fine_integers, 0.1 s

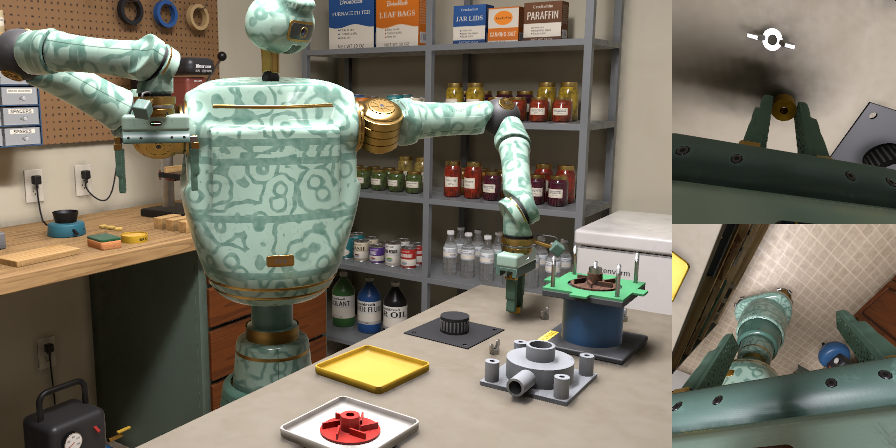R 362 -242 332, 0 0 -100, 0 -100 0, 110. L 233 503 29, -1 0 -100, 67 -75 0, 26. Base. Camera 1692 -227 493, -96 22 -18, 22 98 0
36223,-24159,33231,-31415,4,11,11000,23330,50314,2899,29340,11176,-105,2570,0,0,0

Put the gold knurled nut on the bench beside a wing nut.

36212,-24177,33227,-31414,5,7,11000,23358,50324,1661,29331,11205,-135,1536,11,6,1
